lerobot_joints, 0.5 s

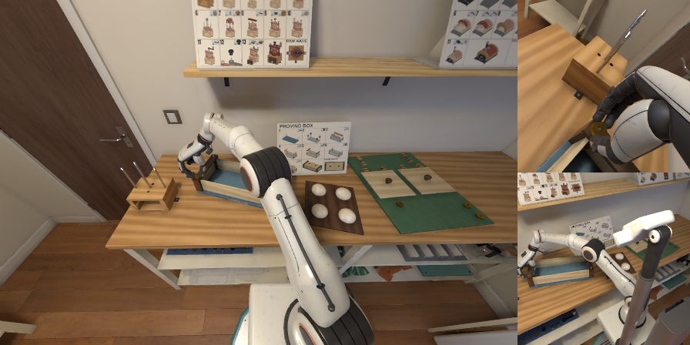R joints -29 48 57 16 75 -99, 637 470 1008, -1 -1 -100, -7 100 -1, 20, tips 21 45 177, 33 86 178, 9 87 177, -14 57 85, -30 57 77. Torso joints 544. Base. Head 0 44. Camera 24 158 1615, 72 0 -70, 0 -100 0
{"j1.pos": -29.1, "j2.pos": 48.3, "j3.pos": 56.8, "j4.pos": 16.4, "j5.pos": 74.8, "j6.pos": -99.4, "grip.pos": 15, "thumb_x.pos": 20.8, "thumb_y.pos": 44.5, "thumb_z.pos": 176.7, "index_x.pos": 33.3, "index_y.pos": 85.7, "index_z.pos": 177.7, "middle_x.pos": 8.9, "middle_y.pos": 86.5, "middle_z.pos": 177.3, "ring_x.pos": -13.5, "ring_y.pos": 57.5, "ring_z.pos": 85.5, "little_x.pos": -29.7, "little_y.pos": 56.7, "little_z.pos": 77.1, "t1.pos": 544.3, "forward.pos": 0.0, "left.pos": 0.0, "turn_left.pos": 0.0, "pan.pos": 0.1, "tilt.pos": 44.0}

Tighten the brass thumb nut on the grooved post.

{"j1.pos": -33.7, "j2.pos": 35.3, "j3.pos": 78.7, "j4.pos": 14.9, "j5.pos": 39.5, "j6.pos": -50.3, "grip.pos": 4, "thumb_x.pos": 22.4, "thumb_y.pos": 63.8, "thumb_z.pos": 171.6, "index_x.pos": 31.9, "index_y.pos": 78.2, "index_z.pos": 175.3, "middle_x.pos": 8.1, "middle_y.pos": 80.0, "middle_z.pos": 174.9, "ring_x.pos": -14.7, "ring_y.pos": 58.9, "ring_z.pos": 80.1, "little_x.pos": -30.2, "little_y.pos": 58.3, "little_z.pos": 73.0, "t1.pos": 544.1, "forward.pos": 0.0, "left.pos": 0.2, "turn_left.pos": 0.0, "pan.pos": 0.1, "tilt.pos": 44.0}
